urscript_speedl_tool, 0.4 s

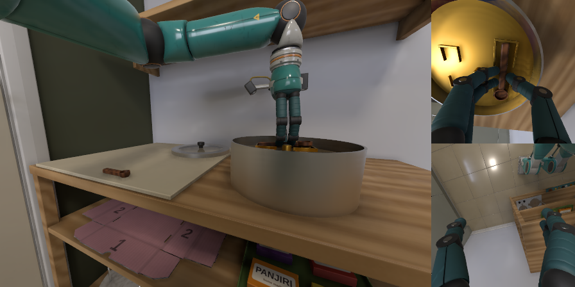R 388 -100 -170, 0 100 0, -82 -1 57, 126, tips 0 -75 146, 12 74 147, -12 74 147. L 152 38 317, 4 100 -2, 27 1 96, 11, tips 0 13 146, 12 -14 147, -12 -15 146. Base. Head 34 9. Camera 121, 0 15 99, 100 0 0

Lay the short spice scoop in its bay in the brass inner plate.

speedl(in_tool([0.000, 0.000, 0.000, 0.00, 0.00, 0.00]), a=5) # right
rq_move(0) # right
set_thumb([0.000, 0.000, 0.000]) # right
set_index([0.000, 0.000, 0.000]) # right
set_middle([0.000, 0.000, 0.000]) # right
speedl(in_tool([0.000, 0.000, 0.000, 0.00, 0.00, 0.00]), a=5) # left
rq_move(220) # left
set_thumb([0.000, 0.010, 0.000]) # left
set_index([0.000, -0.004, 0.000]) # left
set_middle([0.000, -0.002, 0.000]) # left
set_base([0.000, 0.000, 0.000])
set_head([0.00, 0.00])
